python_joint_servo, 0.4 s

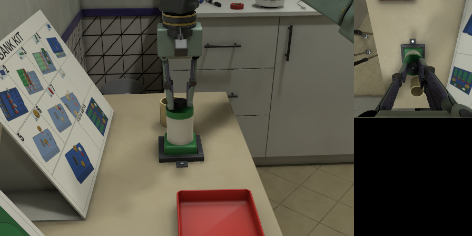R joints 57 110 -82 114 112 -89 147, 656 24 127, -1 0 -100, 100 2 -1, 25. Torso joints 617. Camera 658 812 474, 0 -89 -45, -100 0 -1
arm.servo_j([0.996, 1.924, -1.427, 1.984, 1.955, -1.558, 2.558])
arm.gripper.move(0.025)
torso.move(0.617)

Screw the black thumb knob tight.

arm.servo_j([1.002, 1.963, -1.453, 1.989, 1.977, -1.518, 2.861])
arm.gripper.move(0.041)
torso.move(0.619)
